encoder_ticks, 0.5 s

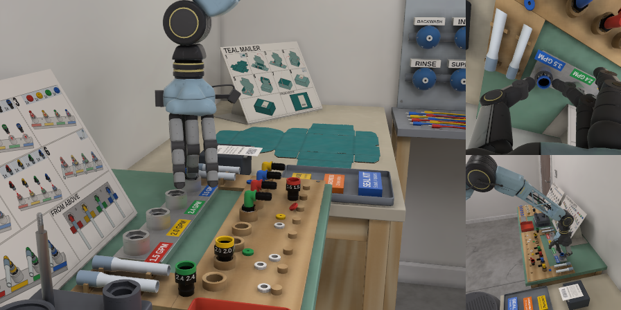R joints 38 58 19 78 -19 47 -107, 775 -348 56, 1 4 -100, -4 100 4, 32, tips 0 -28 174, 30 101 173, 0 27 177, -30 101 173. Torso joints 603. Camera 844 692 375, -14 -95 -28, -99 15 0
2485,2707,2267,2941,1830,2584,832,32,0,-28,174,30,101,173,0,27,177,-30,101,173,603

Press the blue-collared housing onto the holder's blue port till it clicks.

2484,2705,2267,2941,1831,2591,833,36,0,-30,175,30,124,158,0,29,178,-30,124,158,603
